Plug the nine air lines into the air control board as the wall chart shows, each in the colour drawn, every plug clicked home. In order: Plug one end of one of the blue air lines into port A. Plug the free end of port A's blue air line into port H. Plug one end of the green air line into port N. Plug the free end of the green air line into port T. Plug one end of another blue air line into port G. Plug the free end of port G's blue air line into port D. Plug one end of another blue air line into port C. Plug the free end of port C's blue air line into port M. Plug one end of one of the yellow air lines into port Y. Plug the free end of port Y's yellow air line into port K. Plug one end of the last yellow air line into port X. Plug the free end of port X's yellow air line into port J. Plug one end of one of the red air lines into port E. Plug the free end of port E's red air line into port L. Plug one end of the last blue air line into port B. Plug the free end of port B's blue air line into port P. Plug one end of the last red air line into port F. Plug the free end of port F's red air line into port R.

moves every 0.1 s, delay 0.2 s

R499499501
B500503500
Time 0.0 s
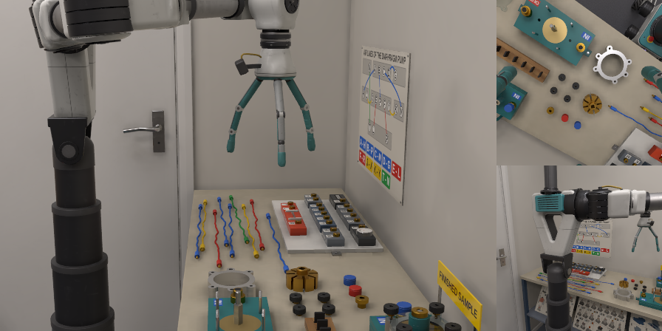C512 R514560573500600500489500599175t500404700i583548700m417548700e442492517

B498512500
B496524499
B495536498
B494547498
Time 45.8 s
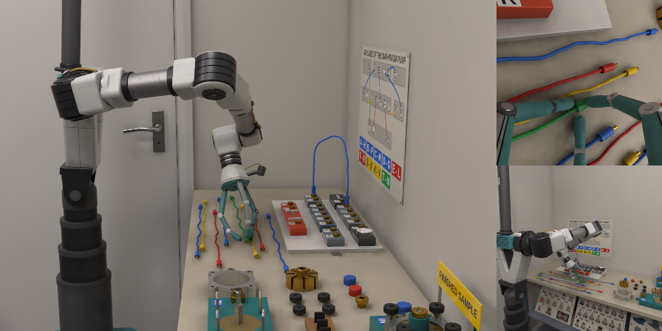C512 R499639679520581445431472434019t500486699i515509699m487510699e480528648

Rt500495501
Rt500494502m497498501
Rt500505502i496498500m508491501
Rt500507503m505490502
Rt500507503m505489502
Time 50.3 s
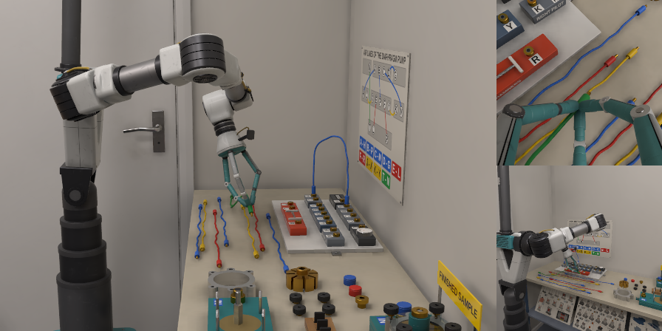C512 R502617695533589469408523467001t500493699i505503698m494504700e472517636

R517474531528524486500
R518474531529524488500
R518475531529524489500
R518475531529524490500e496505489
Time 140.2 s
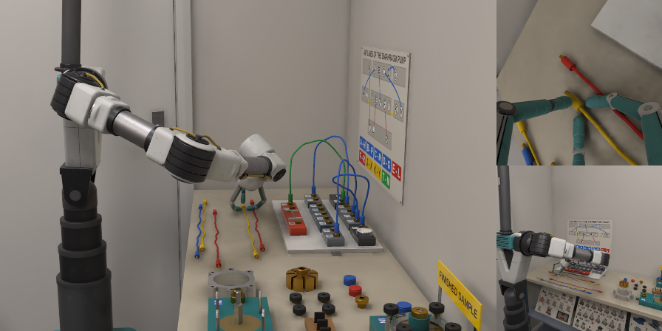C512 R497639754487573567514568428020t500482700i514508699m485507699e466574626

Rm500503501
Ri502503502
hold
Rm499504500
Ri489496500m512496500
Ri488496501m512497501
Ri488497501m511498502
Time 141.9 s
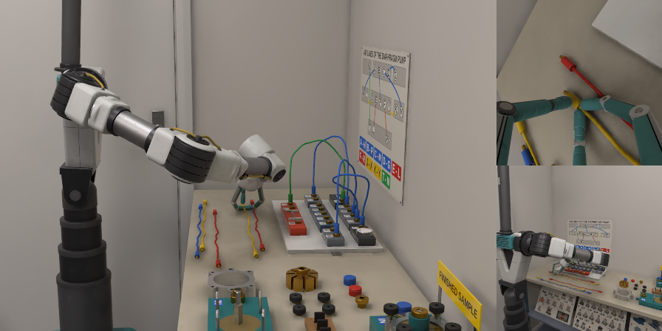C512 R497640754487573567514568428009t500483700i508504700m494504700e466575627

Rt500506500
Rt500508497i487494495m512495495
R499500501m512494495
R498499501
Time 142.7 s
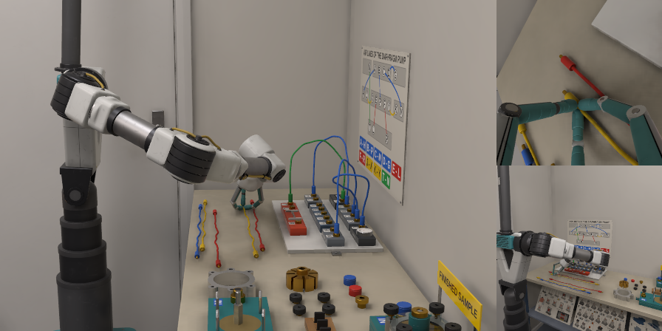C512 R496639754487573567514568428002t500491698i506502700m493502700e466573626

R486474499
hold
hold
hold
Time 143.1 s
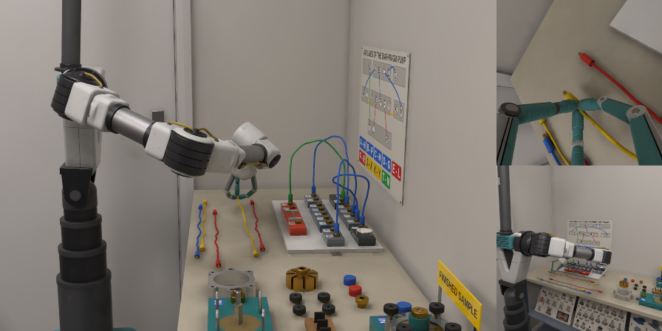C512 R491629753488573567514568428002t500491698i506502700m493502700e466569623

hold
R502493495496498496500
R506488489490497492500
R511481483484496487500
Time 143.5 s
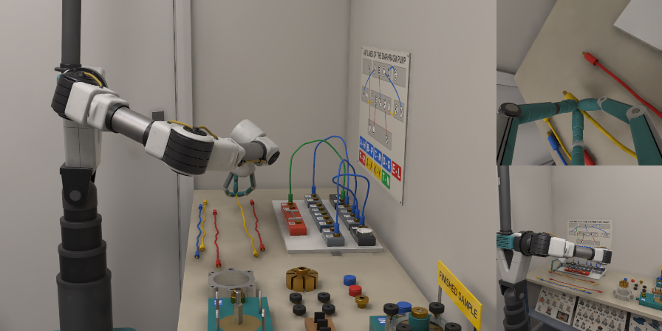C512 R491629753488574566514567427002t500491698i506502700m493502700e466568623

R513478478480495484500e513454506
R517474473476493482500e514447509
R520472470472492480500
R521470469470491480500
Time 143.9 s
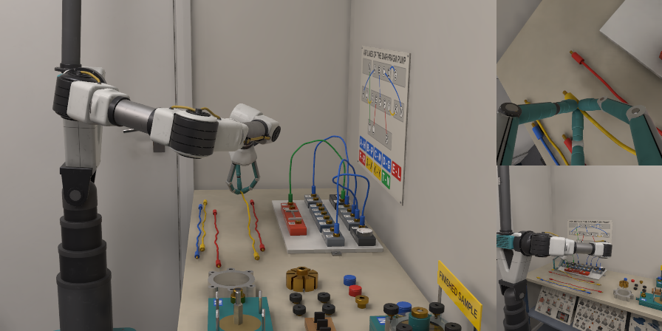C512 R496623744498587549529547417002t500491698i506502700m493502700e470554625

R522470468468491480500
R521470468467490481500
R521471467466490482500
R521471467466490483500
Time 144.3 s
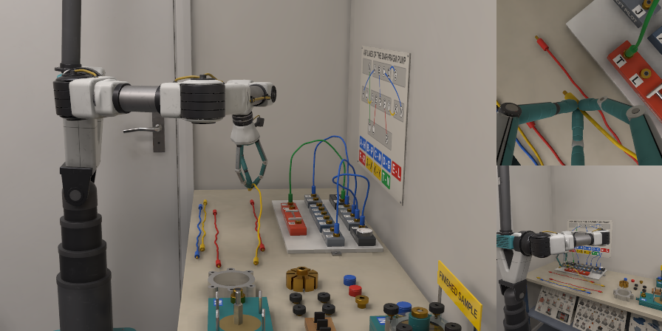C512 R505614731516597517545508411002t500491698i506502700m493502700e475537632

R522472467465490484500
R523474467465491485500
R526476467465491486500e503464536
R533481466467492488500e502472532
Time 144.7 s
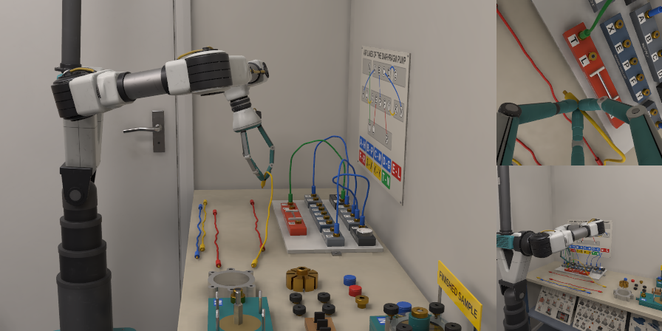C512 R514605717535592482553465422002t500491698i506502700m493501700e477523644

R541488466470494490500
R549499469477496493500
R554508474485497495500
R556516478
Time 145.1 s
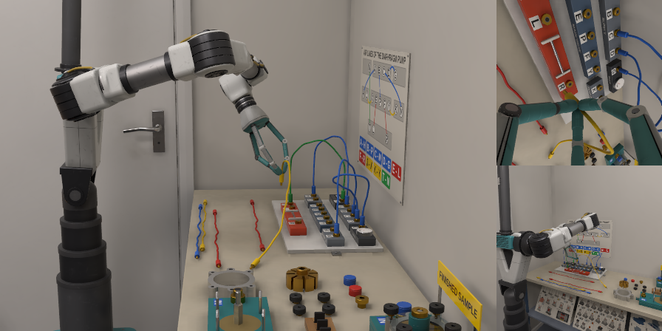C512 R528600704547576456552435444002t500491698i506502700m493501700e478515653

R554522481
R548526484
R540527488
R529527492
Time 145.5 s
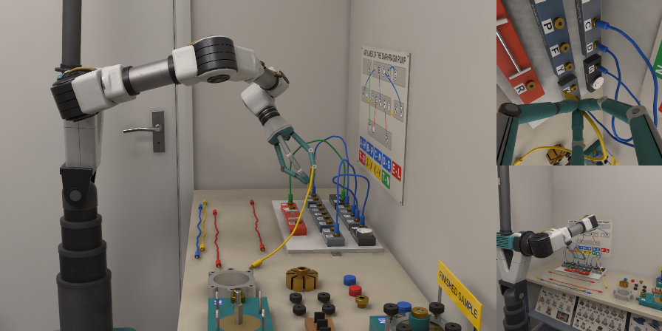C512 R547606696549572451551431449002t500491698i506502700m493501700e480521655

R520524495
R511516497
hold
hold
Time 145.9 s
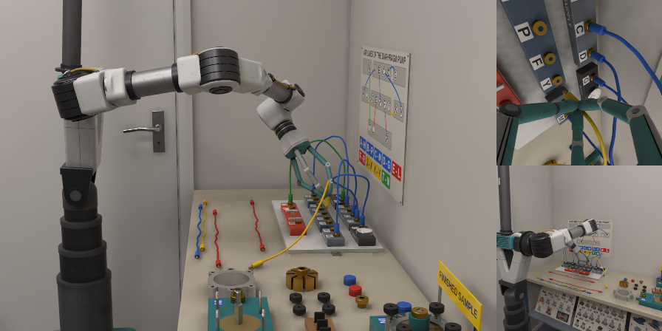C512 R555615694549572452551431449002t500491698i506502700m493501700e482527656

hold
hold
hold
R498504504498500499500
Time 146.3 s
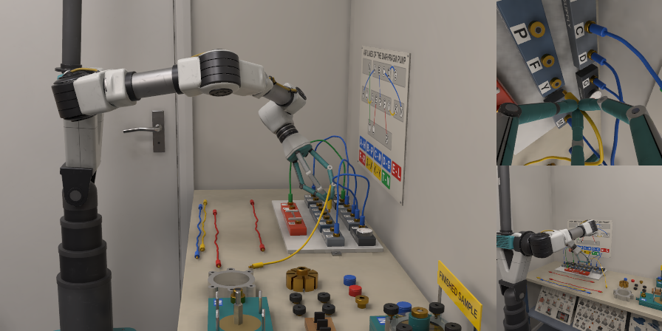C512 R556616694550572452551431449002t500491698i506502700m493501700e482527656

R497509506496500499500
R497512508495500499500
R497511507495500499500
R498508502
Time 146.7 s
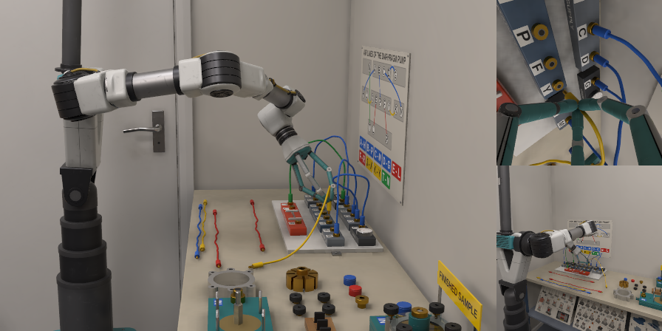C512 R555618695550570450551429452002t500491698i506502700m493501700e483529659

R499506499498500499500
R500504496
R501504496
R500504498
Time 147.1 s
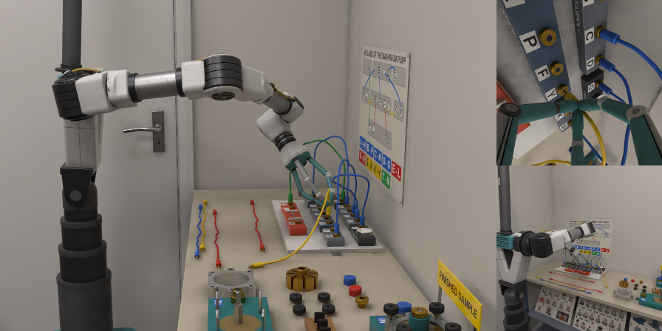C512 R555621695551568447550427454002t500491698i506502700m493501700e483530661

R498505501
hold
hold
hold
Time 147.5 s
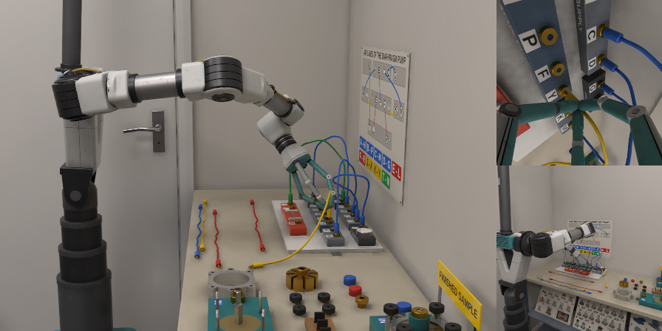C512 R555622694551568447550427454002t500491698i506502700m493502700e483531661

hold
R500501499505500505500
R500501498511501510500
R502500496515501514500
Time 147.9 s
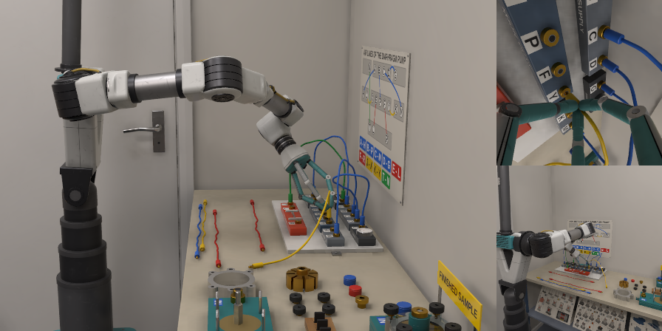C512 R555623695550569448551428453002t500491698i506503700m493502700e483531661

R503499495517501516500t500504499i487493495m513494495
R504499495517500516500t500505499i485492494m515493495
R504499495517500516500t500506498i484491493m516492493
R504500495517500516500t500506498i482490492m517492493
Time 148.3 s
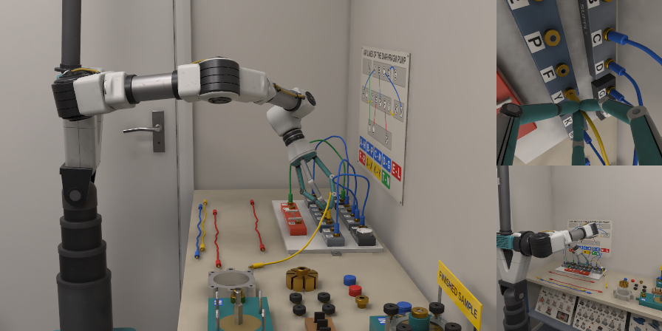C512 R555623694537584461561446441001t500494698i506503701m493502700e482532652

R504501495517500516500t500506498i481489492m519491492
R504501495518500516500t500507497i479489490m520490491
R504502495517500515500t500508497i478488490m522489491
R503503496512500511500t500509497i477487489m523489490
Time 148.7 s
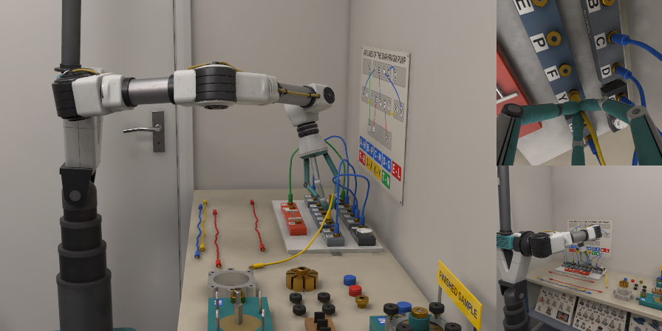C512 R556622693521595478568470433000t500495697i506503700m493502700e480536646

R501504499507500506500t500510496i475487488m524488489
R499504501t500511495i474486487m526488488
Rt500512495i473486486m527487487
Rt500513494i472485485m528486486
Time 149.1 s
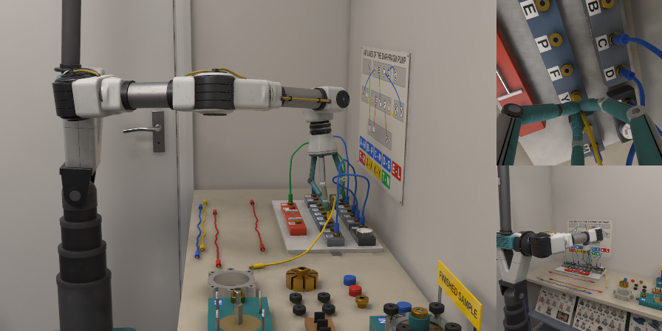C512 R557622693512599489570484430000t500495697i506502700m493501700e480539644

Rt500514494i470484484m529486485
Rt500515494i469483484m531485485
R498508503t500516493i468483483m532484484
R497511503t500517493i467482482m533483483
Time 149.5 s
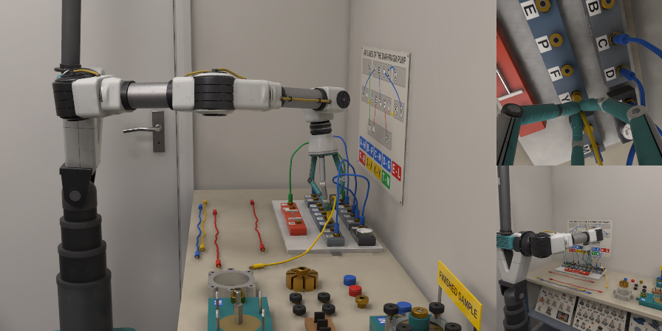C512 R557622693512599489570484430000t500495697i506502700m493501700e480539644

R497514503t500518492i465481481m534483482
R498515503t500519492i464481480m536482481
R498514502t500520491i463480479m537481480
R497513503t500521490i462479477m538480478
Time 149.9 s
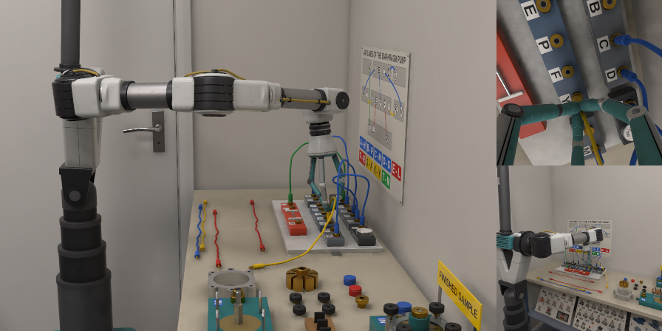C512 R557624693512599489570483430000t500496697i506502700m493502700e480539644

R497510502t500522490i461478477m539479478
R498507502t500522489i460477475m540479476
R498503502t500523489i459477475m541478476
R498500502t500524488i457476473m542477474
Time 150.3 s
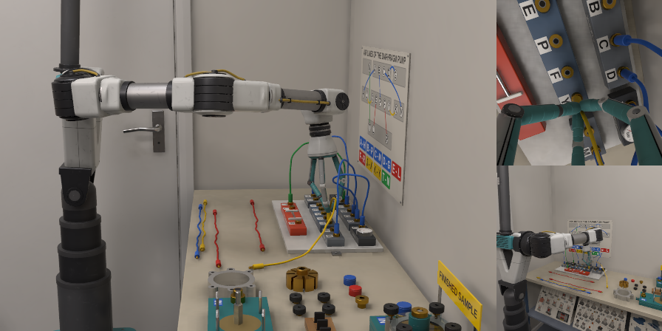C512 R557624693512599489570483430000t500496696i506503700m493502699e480540645

R498498502t500525487i456476472m544477473
R497498502t500526487i455475471m545476472
R497497502t500527486i454475470m546476471
Rt500528486i453474469m547475470
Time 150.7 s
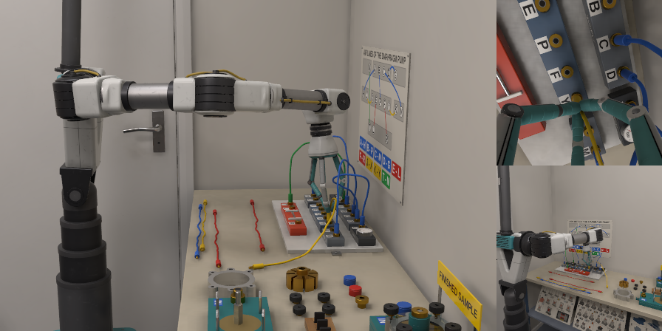C512 R557624693511599489570484430000t500496696i506502700m493502700e480539645

Rt500529485i452473467m548475468
hold
hold
R497498503i453474468m547475469
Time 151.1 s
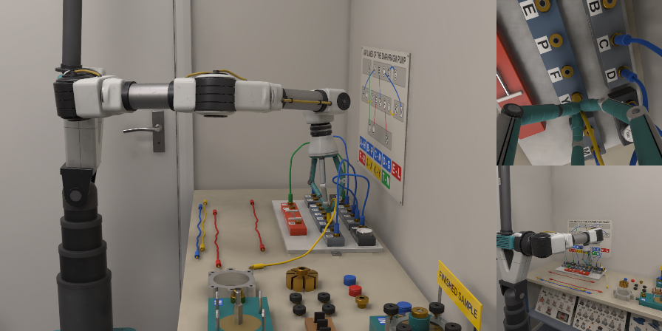C512 R557624693511599489570484430000t500496696i506502700m493502700e480539644

R498499503t500520491i464480478m536482479
Rt500501499i489495493m512495493
R497498503t500488503i507505499m494506500
R493495507t500486503i510506499m491507500
R488490512500501500500t500487503i510507500m491508501
